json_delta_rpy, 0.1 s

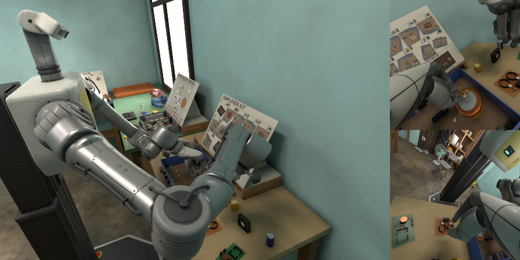R 466 -340 123, 0 1 -100, -86 50 0, 6, tips 16 34 135, 17 66 135, 7 47 80, -11 43 71. L 473 -137 88, 4 -18 -98, -97 24 -8, 0, tips 17 -42 134, 18 -55 135, 7 -49 68, -11 -47 60. Base. Camera 214 -849 684, 31 84 -44, 92 -38 -8

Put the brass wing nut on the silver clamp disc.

{"right": {"grip": 0.07}, "left": {"position": {"x": -0.5, "y": -0.1, "z": -0.4}}}
